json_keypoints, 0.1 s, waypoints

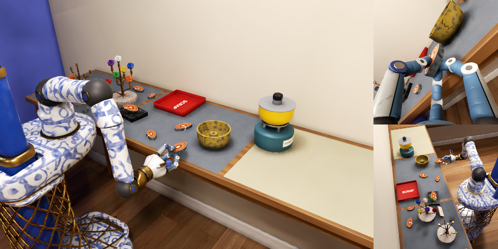R 186 -474 899, 99 -11 0, -1 -6 -100, 7, tips 0 -15 146, 6 7 142, -6 7 142. Base. Camera -694 -1073 1631, 74 45 -50, 50 -86 -3
{"arm": {"points": [66.6, -461.1, 899.0, 186.1, -473.1, 912.1, 185.8, -474.8, 884.9], "thumb": [0.0, -15.5, 145.8], "index": [6.5, 7.4, 142.3], "middle": [-6.1, 7.4, 142.1]}, "base": [0.0, 0.0, 0.000]}

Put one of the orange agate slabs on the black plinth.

{"arm": {"points": [66.7, -461.0, 900.5, 186.2, -472.3, 910.1, 185.8, -475.5, 890.4], "thumb": [0.0, 0.4, 137.8], "index": [-3.3, -2.6, 134.4], "middle": [3.8, -2.5, 135.1]}}
